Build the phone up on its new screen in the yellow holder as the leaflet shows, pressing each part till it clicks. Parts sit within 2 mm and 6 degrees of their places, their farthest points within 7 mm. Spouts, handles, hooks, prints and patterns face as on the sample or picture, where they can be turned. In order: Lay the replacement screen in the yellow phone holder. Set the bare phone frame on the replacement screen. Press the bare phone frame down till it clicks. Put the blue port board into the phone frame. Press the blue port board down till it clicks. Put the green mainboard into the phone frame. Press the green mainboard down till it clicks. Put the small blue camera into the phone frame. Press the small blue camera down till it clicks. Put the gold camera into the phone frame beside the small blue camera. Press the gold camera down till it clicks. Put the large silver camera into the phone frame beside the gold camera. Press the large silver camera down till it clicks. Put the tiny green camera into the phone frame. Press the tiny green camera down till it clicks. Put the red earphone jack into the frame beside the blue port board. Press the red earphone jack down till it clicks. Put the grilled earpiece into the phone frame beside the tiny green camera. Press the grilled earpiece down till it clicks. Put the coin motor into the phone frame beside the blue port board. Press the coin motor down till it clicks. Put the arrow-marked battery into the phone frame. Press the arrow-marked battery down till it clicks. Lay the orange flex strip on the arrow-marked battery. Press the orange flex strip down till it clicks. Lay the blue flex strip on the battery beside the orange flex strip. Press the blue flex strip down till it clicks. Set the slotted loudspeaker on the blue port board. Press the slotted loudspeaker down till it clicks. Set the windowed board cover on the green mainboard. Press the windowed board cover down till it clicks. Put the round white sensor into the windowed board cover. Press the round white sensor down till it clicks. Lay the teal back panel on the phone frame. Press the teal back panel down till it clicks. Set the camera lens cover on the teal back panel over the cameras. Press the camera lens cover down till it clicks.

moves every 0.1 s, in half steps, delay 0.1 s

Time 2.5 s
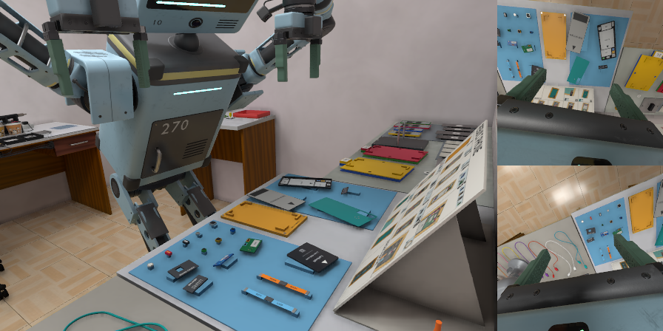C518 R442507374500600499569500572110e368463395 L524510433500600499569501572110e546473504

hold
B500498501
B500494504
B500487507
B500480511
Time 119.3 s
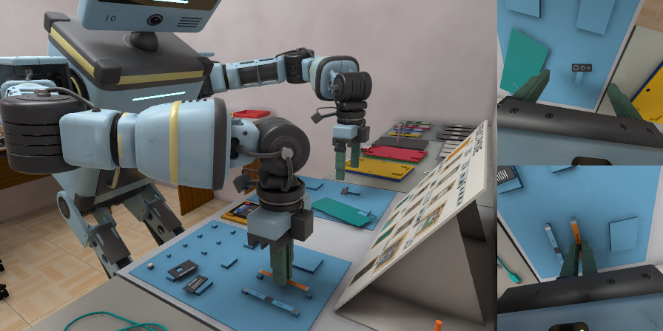C518 R506581352500600499557500582008e429519351 L557572445500600499557501582099e537506518

R492488567
R489492586
R487496600e508492506
R487498609
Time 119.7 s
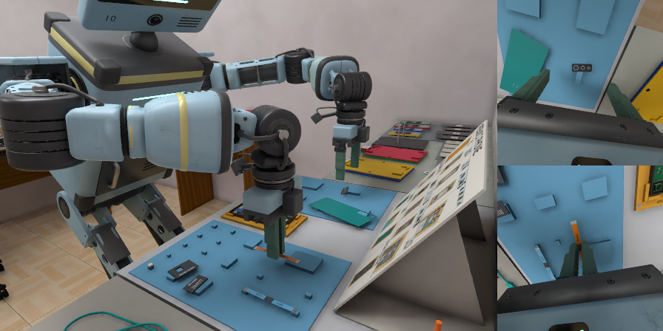C518 R504579368501600499557501582008e429518351 L557572445500600499557501582099e537506518

R487498614
R486500611
R486502611
R487504609e538498532
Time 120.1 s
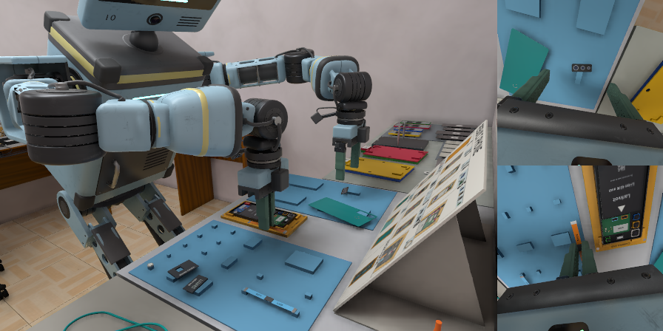C518 R501579392500600499557501582008e434518355 L557572445500600500557501582099e537506518

R488506601
R489508586
R492510556
R497510534
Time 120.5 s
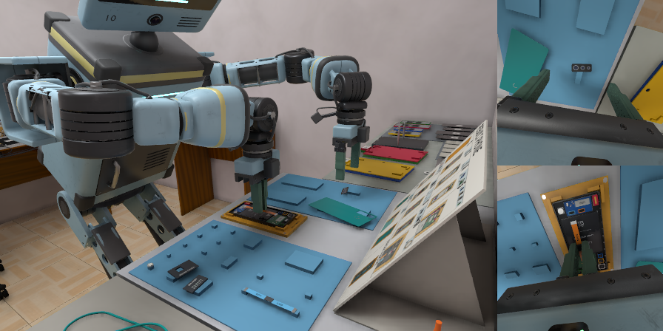C518 R499581412500600499557501582008e442518362 L558572445500600499557501582099e537506518

R499506515
hold
hold
R501504498
R501508498
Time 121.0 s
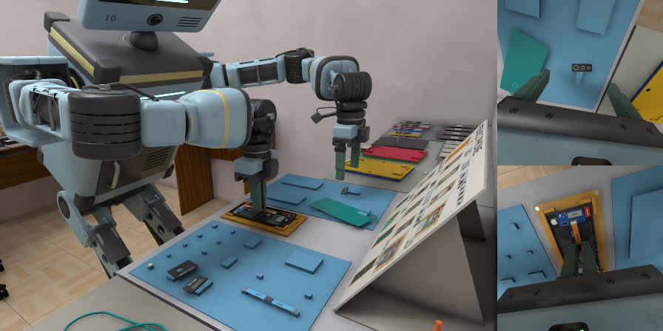C518 R499582415500600499557501582008e443520364 L557572445500600499557501582099e537506518

R500508500
R500506500
R500504500499500502500
R500502500499500502505
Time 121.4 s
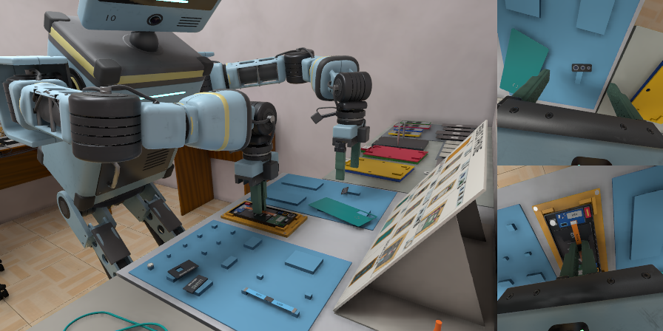C518 R499583415500600499557501582008e444520364 L557572445500600499557501582099e537506518

hold
hold
hold
hold
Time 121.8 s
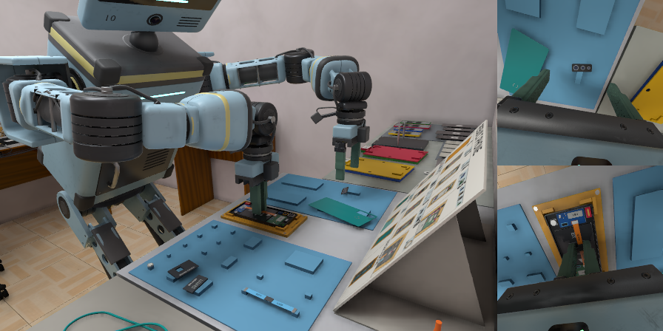C518 R499583415500600499557501582013e444520364 L557572445500600499557501582099e537506518

hold
R500494500
R500490500500500500487
R502492501
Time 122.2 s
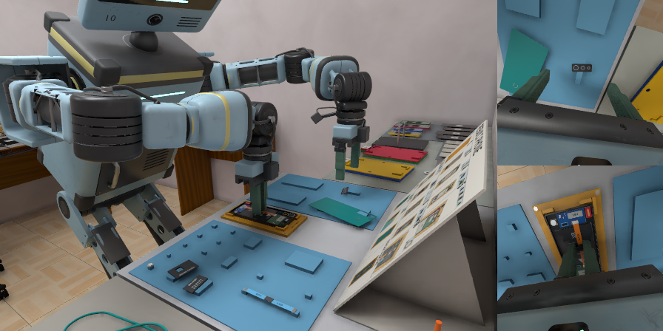C518 R499583415500600499557501582013e444520364 L557572445500600499557501582099e537506518

hold
R502504501
R502508501
hold
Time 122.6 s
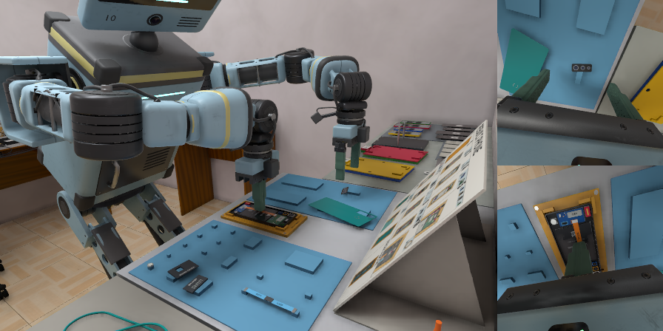C518 R499582415500600499557501582000e444520364 L557572445500600499557501582099e537506518

hold
R500504500
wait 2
R498514499
R496524498
R494534499
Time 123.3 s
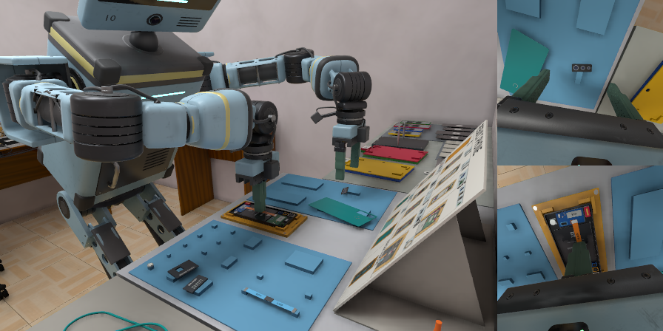C518 R499583415500600499557501582000e444521364 L557572445500600499557501582099e537506518

R494542499
R494542499501500503500
R494540499
R496524500e500504500
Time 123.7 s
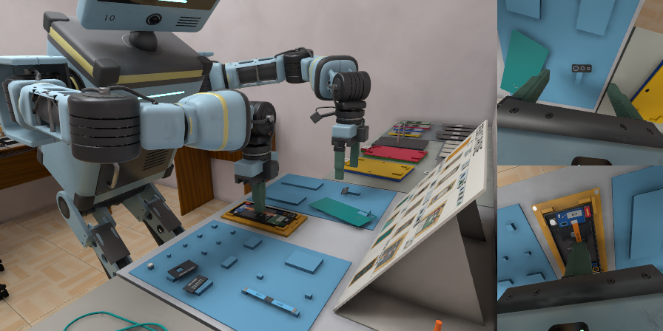C518 R499583415501600499557500582000e443521364 L557572445500600499557501582099e537506518

R500508500
R500504500
hold
hold
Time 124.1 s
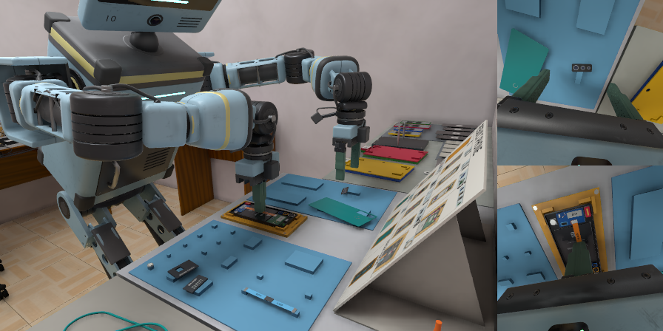C518 R499583415500600499557501582000e444520364 L557572445500600499557501582099e537506518

hold
R500496500
R499490497
R501486480
R501486458500500500516
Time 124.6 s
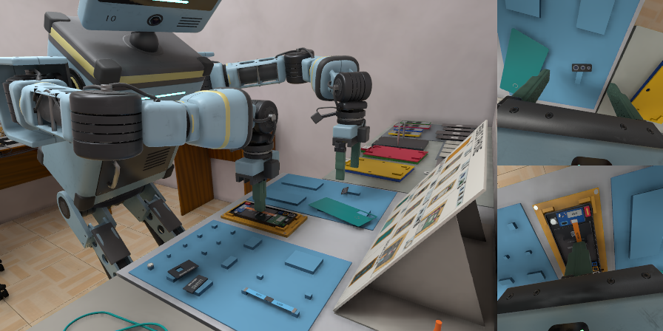C518 R499582415500600499557501582000e443519363 L558572445500600499557501582099e537506518

R503490435
R502494419
R502496405e459492462
R502496396e456490463
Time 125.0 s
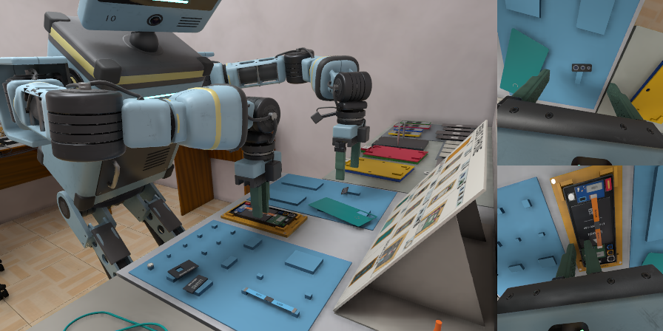C518 R500580402500600499557501582016e438518358 L558572445500600499557501582099e537506518

R503496394e459494469
R504498395e466496474
R503502394
R503502394
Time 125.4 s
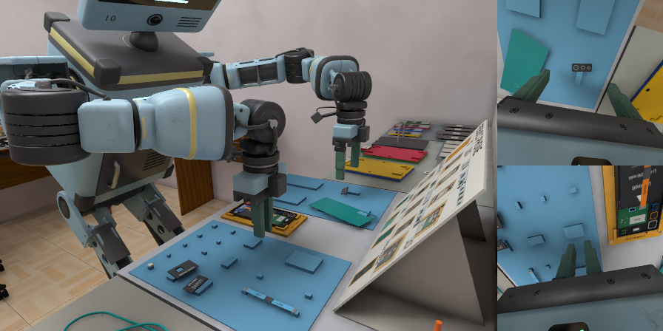C518 R500579379500600499557501582016e429517351 L557572445500600499557501582099e537506518

R503500394
R502504396
R503508408
R503510421e494500499
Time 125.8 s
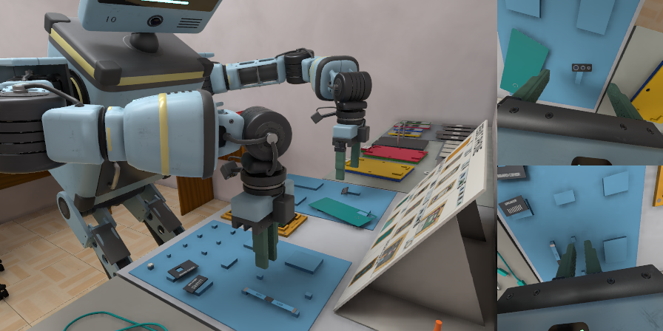C518 R500579356500600500557500582016e424518348 L557572445500600499557501582099e537506518

R502510445
R501510467
R500508487
hold
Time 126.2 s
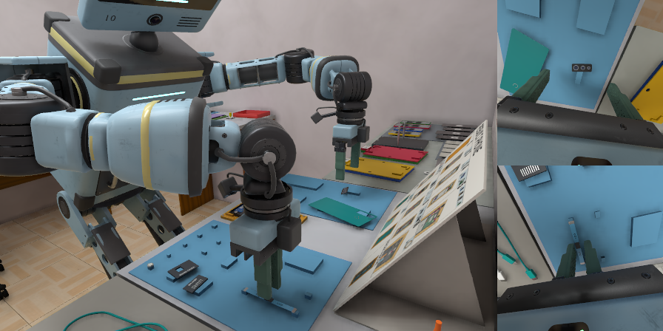C518 R500581344500600500557500582016e424519348 L557572445500600500557501582099e537506518

hold
hold
hold
R498506499499500497500
R498512499
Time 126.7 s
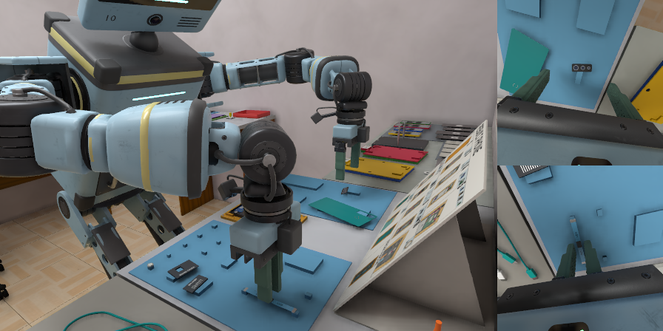C518 R500582343501600499557501582016e423519348 L558572445500600499557501582099e537506518

R498514499
R500510500500502500500
R500506500
R500502500500500500500
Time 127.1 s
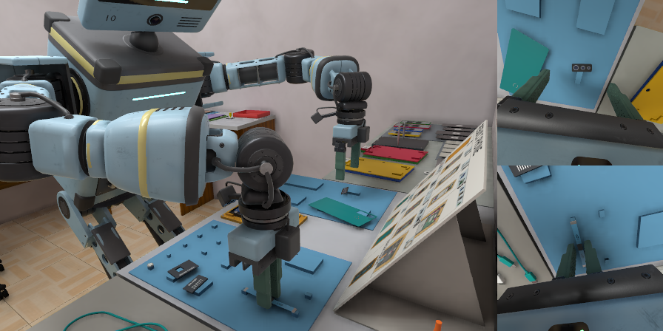C518 R500584343501600499558500581016e423520348 L558572445500600499557501582099e537506518

hold
hold
R500500500500500500491
hold
hold
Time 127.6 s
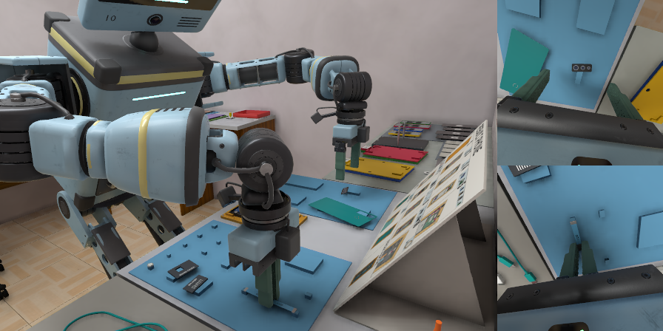C518 R500584343501600499558500582008e423520348 L557572445500600499557501582099e537506518

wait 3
R500490500
R500482504
R499480520
R499484539
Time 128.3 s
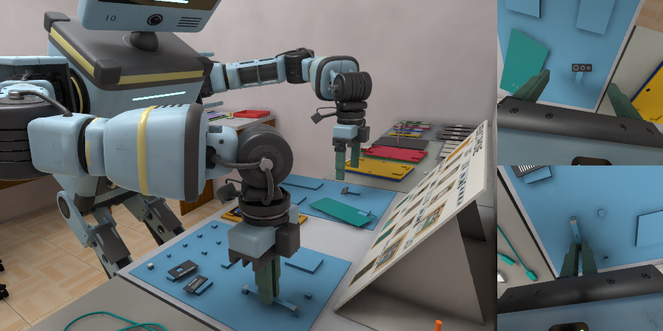C518 R500582344501600499558500582008e423519347 L557572445500600499557501582099e537506518

R497488561
R495492578e502490501
R495494591e511490505
R496496598e513494509
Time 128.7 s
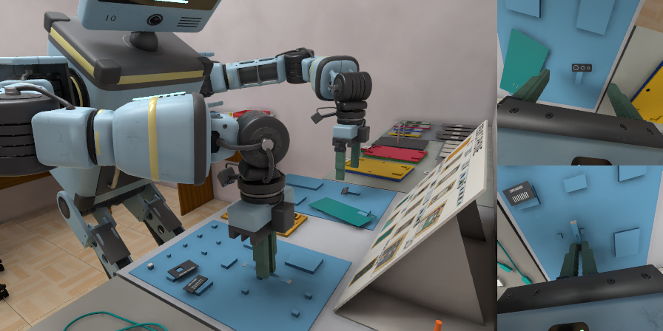C518 R499579355501600499558500582008e423518347 L557572445500600499557501582099e537506518

R495498602e522498513
R494498604
R495500602
R495500602
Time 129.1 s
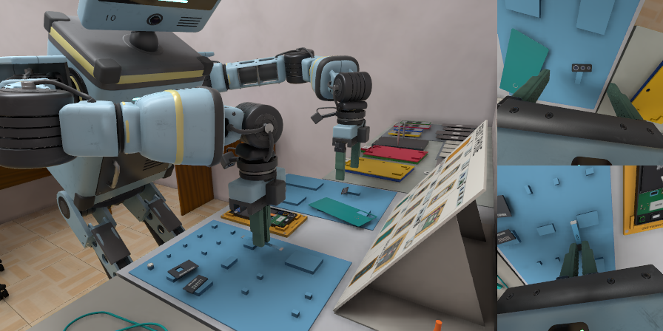C518 R498579377501600498558501582008e427517350 L557572445500600500557501582099e537506518

R495502602
R496504600e543502534
R495506591e540498533
R495508578
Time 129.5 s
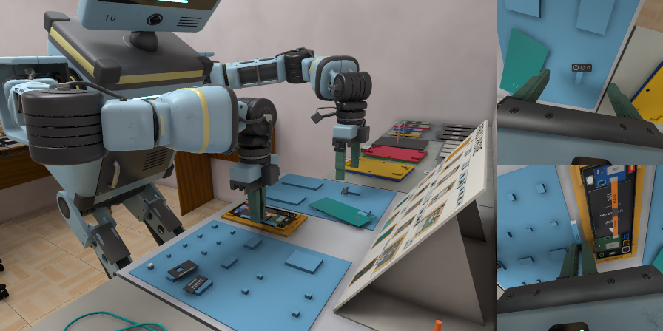C518 R498579399501600498558501582008e435518356 L557572445500600500557501582099e537506518

R497510552
R498508530
R500506513
hold
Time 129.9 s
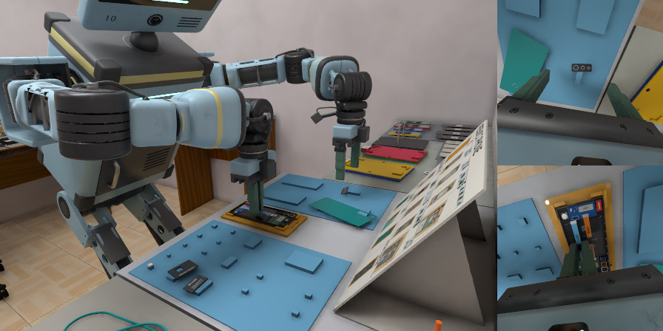C518 R497581412501600498558501582008e441519361 L557572445500600499557501582099e537506518

hold
hold
R500504500501498503500
R500506500503498504500
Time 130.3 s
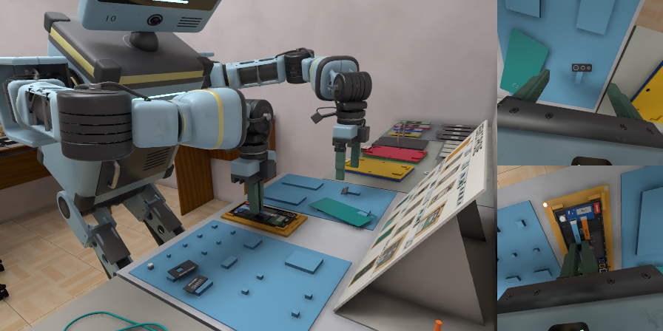C518 R497582412500600499557501582008e441519361 L557572445500600499557501582099e537506518

R500506500
R501504498
hold
R500502500500500500505
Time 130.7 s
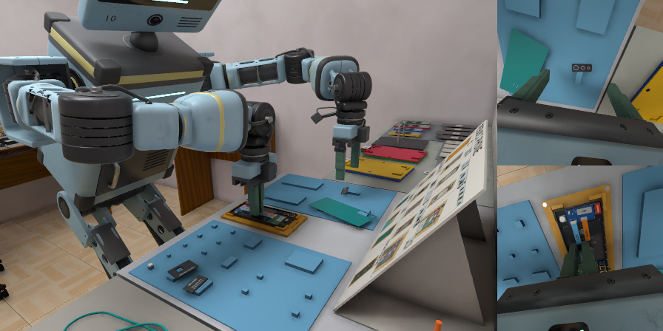C518 R497583412499600500557501582008e441520361 L557572445500600499557501582099e537506518

hold
hold
hold
hold
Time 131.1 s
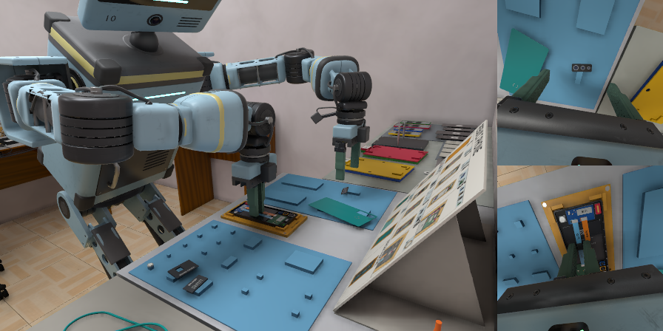C518 R497583412499600500557500582013e441520361 L557572445500600499557501582099e537506518

hold
hold
hold
hold
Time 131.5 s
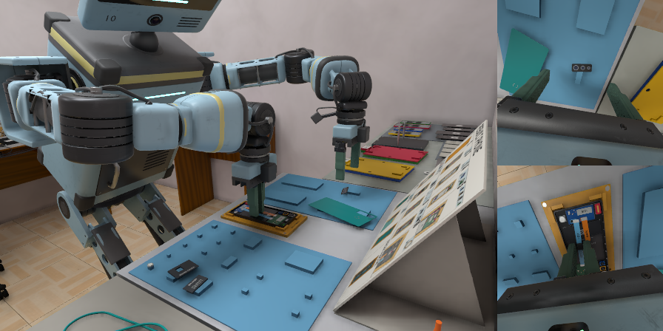C518 R497583412499600500557500582013e441520361 L557572445500600499557501582099e537506518

hold
hold
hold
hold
